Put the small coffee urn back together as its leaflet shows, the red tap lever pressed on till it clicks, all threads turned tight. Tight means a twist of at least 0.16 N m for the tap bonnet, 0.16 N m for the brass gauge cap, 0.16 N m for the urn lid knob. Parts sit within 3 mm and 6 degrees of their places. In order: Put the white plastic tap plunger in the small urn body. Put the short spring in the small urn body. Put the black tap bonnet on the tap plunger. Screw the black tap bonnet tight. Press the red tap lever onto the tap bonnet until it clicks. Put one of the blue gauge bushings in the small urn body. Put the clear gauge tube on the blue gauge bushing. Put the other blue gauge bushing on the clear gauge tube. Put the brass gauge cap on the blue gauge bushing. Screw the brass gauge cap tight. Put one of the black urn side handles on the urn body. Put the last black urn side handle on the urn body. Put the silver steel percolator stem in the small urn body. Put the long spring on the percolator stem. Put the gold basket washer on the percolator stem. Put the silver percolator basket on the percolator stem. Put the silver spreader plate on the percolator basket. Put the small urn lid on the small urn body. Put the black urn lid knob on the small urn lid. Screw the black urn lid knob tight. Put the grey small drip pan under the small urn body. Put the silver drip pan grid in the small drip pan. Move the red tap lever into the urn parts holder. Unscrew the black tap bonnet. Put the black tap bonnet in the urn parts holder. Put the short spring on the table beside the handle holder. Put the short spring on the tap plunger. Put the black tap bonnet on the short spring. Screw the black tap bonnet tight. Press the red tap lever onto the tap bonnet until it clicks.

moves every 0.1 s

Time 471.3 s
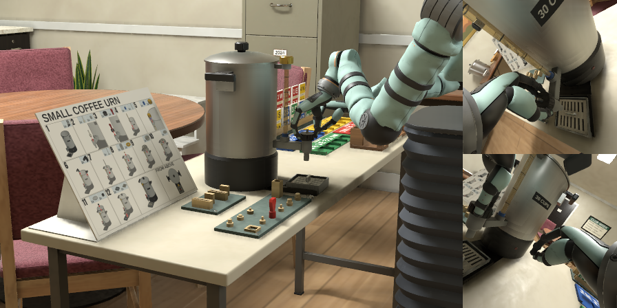C514 R562603741448584486416452526000t512540603i521540601m502541603e668568777 L550599709501600500595499532032t512482605i521438605m505438606e584580647

L500498498500508501500t500502500i500498500m500498500
L500497499501527500500t500502500i500497500m500497500e462493471
L500498499500543500500t500505500i500496500m500496500
L500499498500549500500m500498500
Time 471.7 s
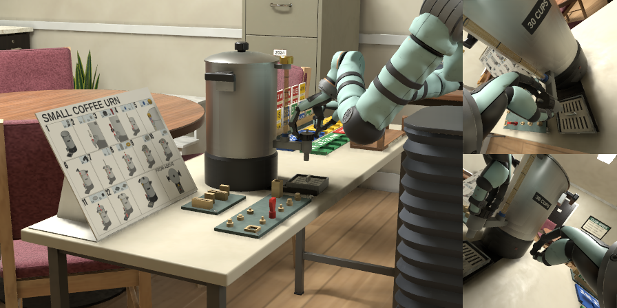C514 R562603741448584486416452526000t512540603i521540601m502541603e668568777 L550598709499600500600501496038t513485605i521435605m505435606e569576636

L500499497500549499500t500503500i499499500m501499500
L500498498500549498500t500501500
L501498499500550498500
L501498499500550499500
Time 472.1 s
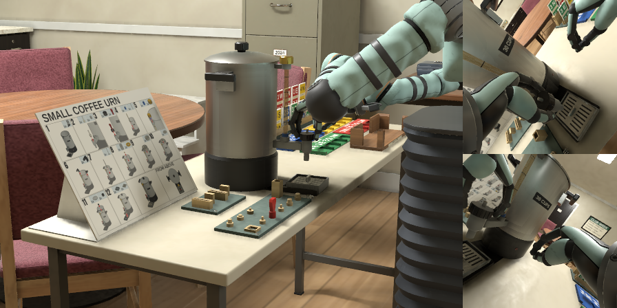C514 R561603741448584486416452526000t512540603i521540601m502541603e668568777 L549599709499600499570499429041t513488605i520434605m505434606e549560620

L501497499501549499500
L500497499501549498500
L500498499500549498500
L499498500501549499500
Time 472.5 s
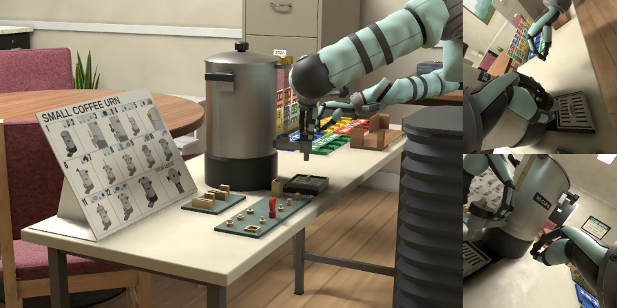C514 R561603741448584486416452526000t512540603i521540601m502541603e668568777 L550599708499600498503498400042t513488605i520434605m505434606e541546614

L499497500501549499500t500495500i500504500m500505500e493485512
L500497500501549499500i500505500
L501497500501541499500t500495500i500505500m500506500
L501497500501523499500t500495500i501500500m500500499
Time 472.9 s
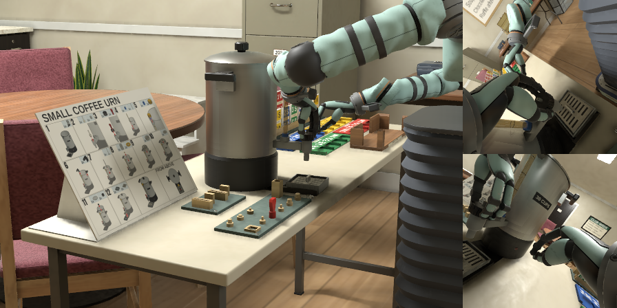C514 R561603741448584486416452526000t512540603i521540601m502541603e668568777 L549599709499600500438499422034t513484605i520437606m505437606e539542621

L501498499500500499500t500495500i500499500
L501499499499474500500t500496499i500503499m500504499
L501499498500457501500t501490498i499507499m500508499
L501498499501452500500t502485496i499510498m500510498e501502481
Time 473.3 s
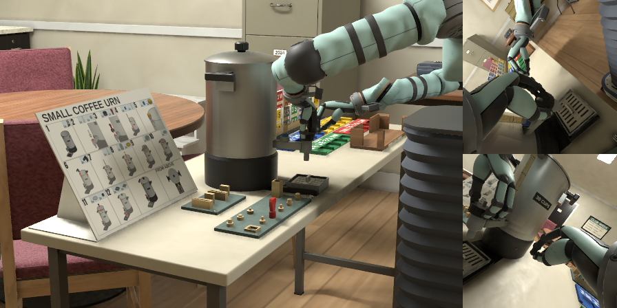C514 R561603741448584486416452526000t512540603i521540601m502541603e669568777 L549599709499600499464499407031t512481604i520438605m505438605e539541617

L502499499500451500500
L502498499500450500500
L501498499501450501500
L501498499501450501500m499509497
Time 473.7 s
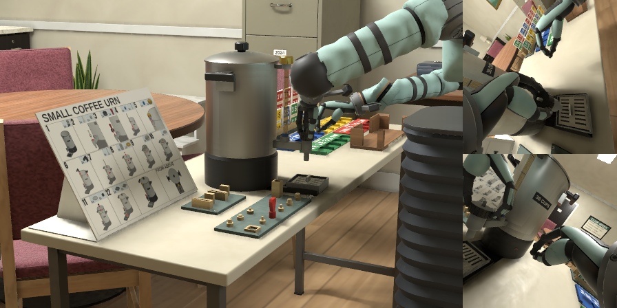C514 R561603741448584486416452526000t512540603i521540601m502541603e668568777 L549599709501600498537498407030t512481604i520438605m506438605e542549615

L501498499501450501500
L501498500501450501500
L500498500500450501500
L500498499499450501500e539538539
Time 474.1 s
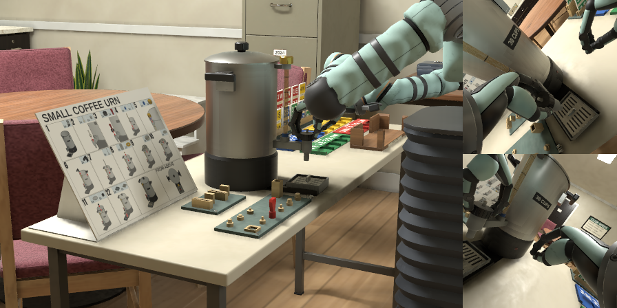C514 R561603741448584486416452526000t512540603i521540601m502541603e668568777 L549599709502600500591498458030t513481604i520439605m505440605e552563626

L501498499500450502500
L500497501500451502500e578544549
L500498500499458501500
L502499497499477501500t504483496i499505499m500506498
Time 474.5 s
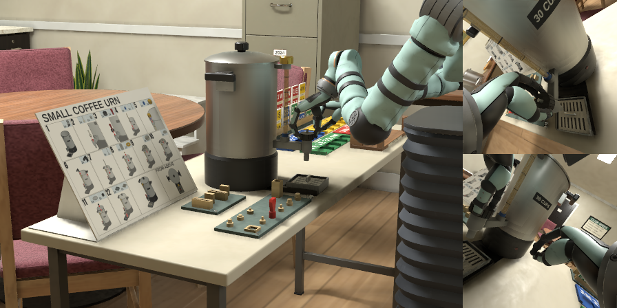C514 R562603741448584486416452526000t512540603i521540601m502541603e668568777 L549599709502600501596498528030t511483604i520440605m505441605e581579645

L502498498499493502500
hold
hold
hold
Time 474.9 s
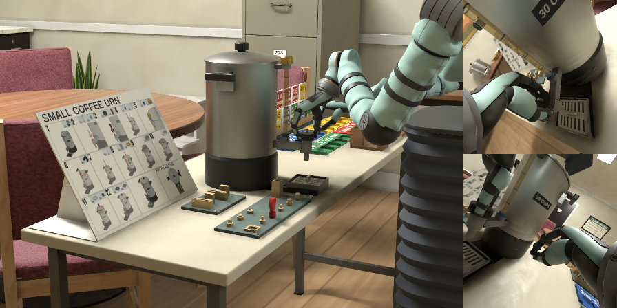C514 R561603741448584486416452526000t512540603i521540601m502541603e668568777 L550599709500600500594500533030t513482604i520439605m505440605e584580647

Lt501487497m500506498
L500498499500501500500t500495499i500503499m500502499
Lt500501500i500499500m500499500
L500497498501504500500t500501500m500499500
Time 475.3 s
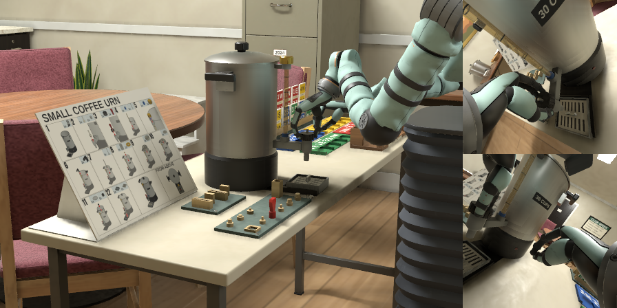C514 R561603741448584486416452526000t512540603i521540601m502541603e668568777 L550598709500600500595500532032t513483604i520438605m505439605e584580647

L500497499501521500500t500502500i500498500m500498500e473496478
L500498499500540500500t500502500i500498500m500498500
L500499498500548500500t500503500i500496500m500496500
L500499497500549499500t500503500i500498500
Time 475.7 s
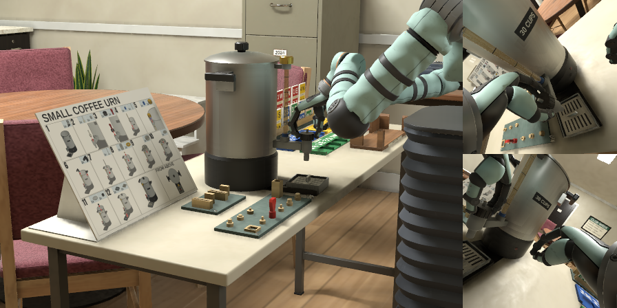C514 R561603741448584486416452526000t512540603i521540601m502541603e668568777 L549598709499600500596501474038t514486604i520435605m505436605e563573633

L500499498500549498500m500498500
L501498499500549498500t499501500
L501497499500549499500m501500500
L501498499500549499500i500499500
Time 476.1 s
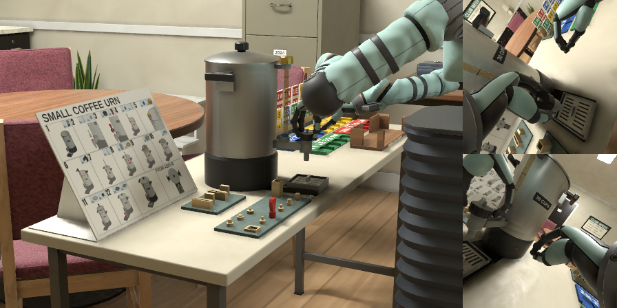C514 R561603741448584486416452526000t512540603i521540601m502541603e668568777 L550599709499600498553499415040t513487604i520435605m505434605e547557618

L501498499501549498500
L500498499501549498500
L499498499501549499500
L499498500501549499500t500497500i500503500m500503500e491482510
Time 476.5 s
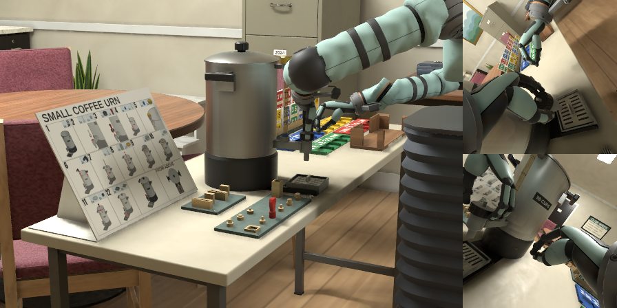C514 R561603741448584486416452526000t512540603i521540601m502541603e668568777 L549599708498600499481499402041t513487604i520434605m506434605e540544614

L499497500500548499500t500495500i500505500m500505500
L501497500500545499500t500495500
L501497501501529498500t500495500i500505500m500499500
L501498500501508499500t500496500i500499500m500498500
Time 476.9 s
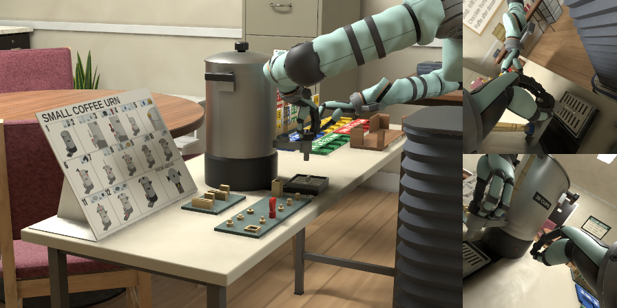C514 R561603741448584486416452526000t512540603i521540601m502541603e668568777 L549598709500600500434500425033t513483605i520438605m506437605e539542622

L501499498500482500500i500501500m500502500
L501499498499461500500t501491498i499504499m500507499
L501498499500452500500t502485497i499508499m500509498e501500481
L501499499500451500500t502486496m499509497
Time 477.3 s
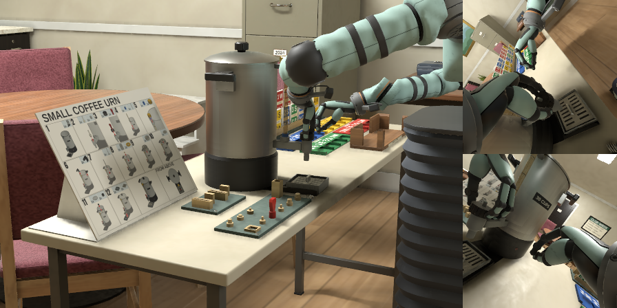C514 R562602741448584486416452526000t512540603i521540601m502541603e669568777 L549599708500600498485498401030t513480604i520438605m506437606e539541615

L501499500501450500500t501485496i499509498m499511497
L501498500501450501500
L500498499501450501500
L500498499501450501500
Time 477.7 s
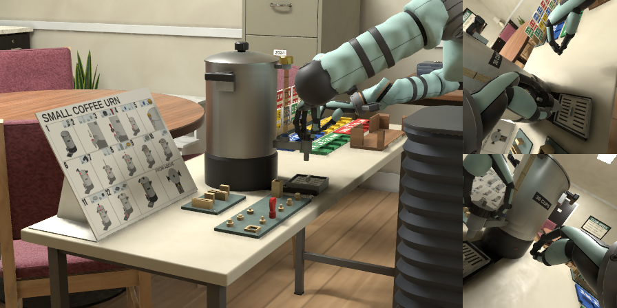C514 R561603741448584486416452526000t512540603i521540601m502541603e668568777 L550599709501600499557499418029t513480604i521439605m505438605e544551616

L500498499500450501500
L500498499500450501500
L500498499500449501500
L500498499499450502500
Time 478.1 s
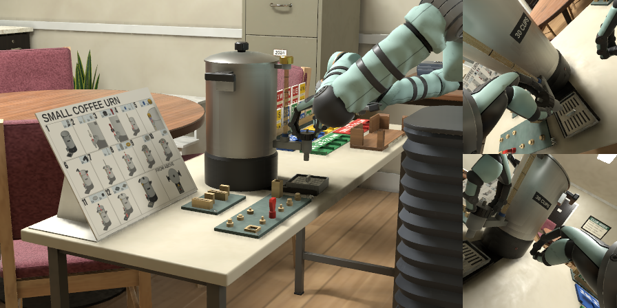C514 R561603741448584486416452526000t512540603i521540601m502541603e668568777 L550598709502600500598498480029t513481604i520439605m505439605e555566629

L500497500500450502500e571545547
L500497499500454502500e586538550
L501498497499471501500t501483496i499506499m500507498
hold
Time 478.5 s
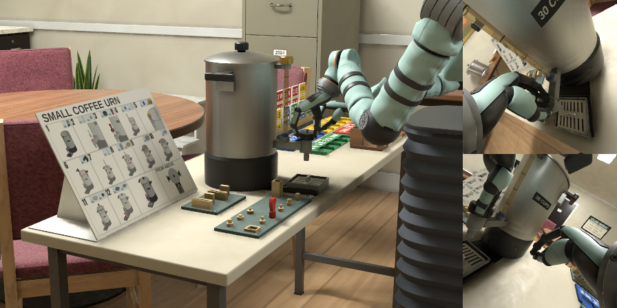C514 R562603741448584486416452526000t512540603i521540601m502541603e668568777 L549598709502600500595498533029t512481604i520440605m505439605e584580647

hold
hold
L500497497
L500495497
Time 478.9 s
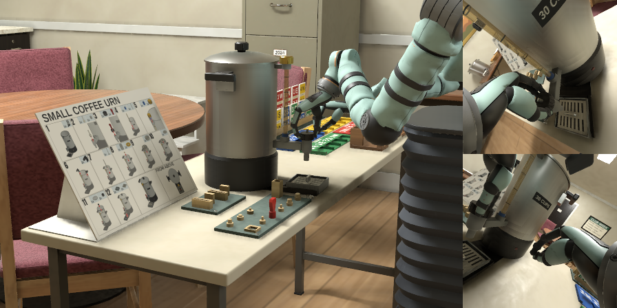C514 R561603741448584486416452526000t512540603i521540601m502541603e668568777 L549598709501600500595499533030t513481604i520440605m505439605e584580647

hold
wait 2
L501497498
L501498498t500488497i499505499m500506498
Lt500496499i500502499m500502499
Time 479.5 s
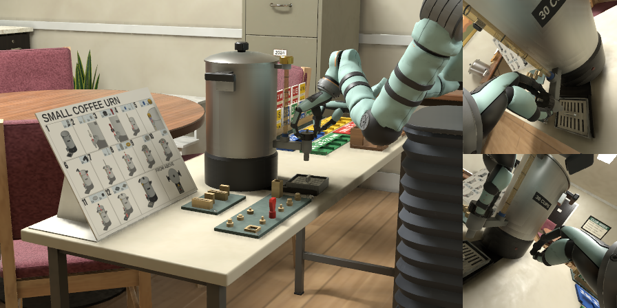C514 R561603741448584486416452526000t512540603i521540601m502541603e668568777 L550598709500600500595500533030t513482604i521439605m506438606e585580647

Lt500501500i500499500m500499500
L500497498500501500500t500501500i500499500m500499500
L500497498500505500500t500502500i500498500m500498500
L500497499500523500500t500502500i500498500m500497500e467494476
L500498500500543500500t499505500i500496500m500496500
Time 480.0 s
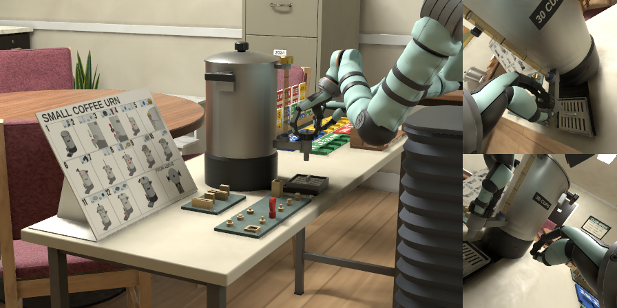C514 R562603741448584486416452526000t512540603i521540601m502541603e668568777 L550598709500600500599500517035t513484605i521437605m506436606e578579643

L500499498500552500500
L500499496500554499500t500502500i499498500m500499500
L500498498500554498500
L501498499500554498500
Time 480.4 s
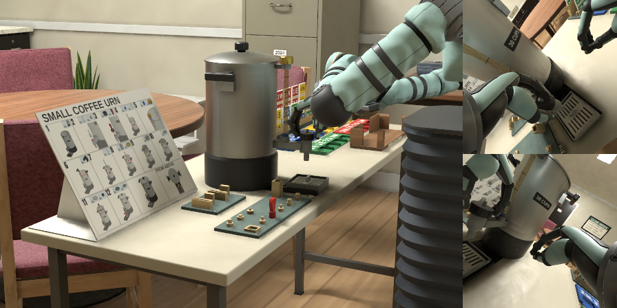C514 R561603741448584486416452526000t512540603i521540601m502541603e668568777 L549598709499600499581500441041t513488605i520434605m506434606e551562623

L501498499500554498500
L501498499500555498500t500496500i500502500m500503499
L500498499501554498500t500494500i500505500m500506499
L499497499502550498500
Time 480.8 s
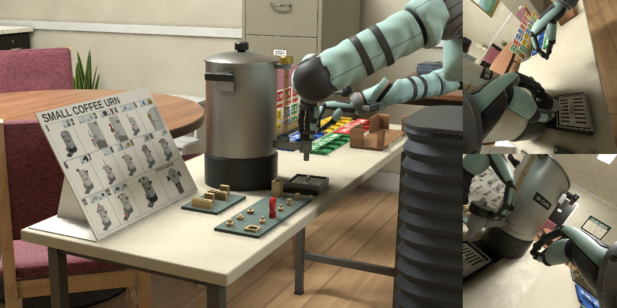C514 R561603741448584486416452526000t512540603i521540601m502541603e668568777 L550598709499600498510498401037t513485605i520436605m506436605e542547614

L499497500502531499500t500495500i500504500m500499500
L500497500501508499500t500496500i500499500m500499500
L501498499500480499500t500498500i500501500m500502500
L501499499500457500500t500491498i500504499m500506499
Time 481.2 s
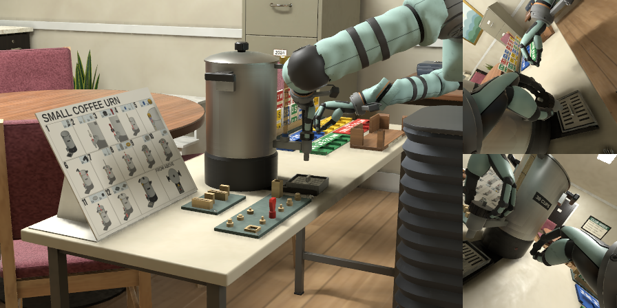C514 R561603741448584486416452526000t512540603i521540601m502541603e669568777 L549598709500600499497499400033t513482605i520437605m506436605e541544614

L501498500500447501500t501486496i499508498m500509498
L500498500501445501500t502485496i499509499e518535516
L500498500501445501500t502485496i499510498m499510497
L500498500500445501500m499509498
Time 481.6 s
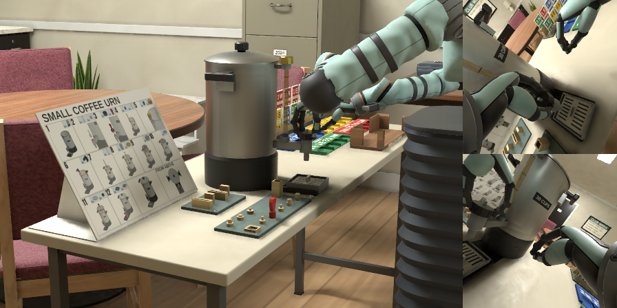C514 R561603741448584486416452526000t512540603i521540601m502541603e668568777 L550598709501600499570499429030t514480604i521438605m505438605e548558619

L500498500500444501500
L500498500500448502500m500507498
L501498499499469502500
L501499499499489502500
